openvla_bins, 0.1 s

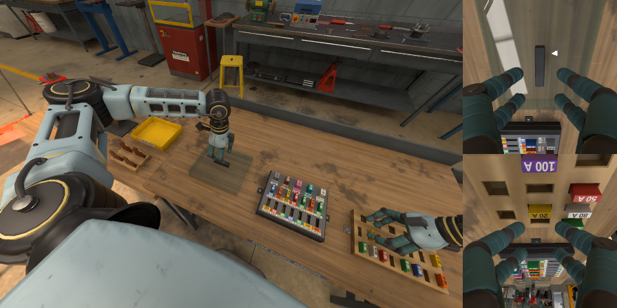R 441 232 470, -41 40 82, -41 72 -56, 34, tips 18 -25 131, 19 25 131, -19 25 131, -19 -25 131. L -36 0 598, 0 61 79, 42 -72 55, 38, tips 19 27 131, 19 -27 131, -19 -27 131, -19 27 131. Base. Camera 586, 0 -61 -79

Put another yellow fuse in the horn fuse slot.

128 130 131 128 128 128 77 128 128 128 128 128 128 128 128 128 128 128 128 128 128 128 128 128 128 86 128 128 128 128 128 128 128 128 128 128 128 128 128 128 128
